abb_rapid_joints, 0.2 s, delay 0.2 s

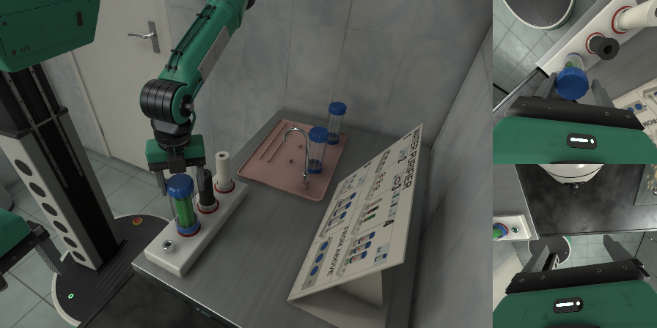R joints 32 73 -42 115 -107 88 -145, 466 -433 1065, 0 0 -100, 0 -100 0, 110. L joints 81 2 -111 89 82 -69 -146, 485 -98 980, -1 0 -100, 83 55 -1, 70. Torso joints 833. Base. Camera 798 -483 1429, -30 72 -63, 93 38 -1
T_ROB_R: MoveAbsJ [31.7,73.4,-41.6,115.2,-106.5,88.2,-144.6], vmax, fine, tool0;
T_ROB_R: g_MoveTo 110.0;
T_ROB_L: MoveAbsJ [81.5,2.5,-110.9,89.5,81.6,-68.8,-146.5], vmax, fine, tool0;
T_ROB_L: g_MoveTo 70.0;
Set_torso [832.9];
Set_base [0.0,0.0,0.0];

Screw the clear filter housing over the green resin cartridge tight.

T_ROB_R: MoveAbsJ [31.7,73.4,-41.6,115.2,-106.5,88.1,-144.6], vmax, fine, tool0;
T_ROB_L: MoveAbsJ [80.1,3.1,-109.3,89.6,80.2,-70.1,-123.4], vmax, fine, tool0;
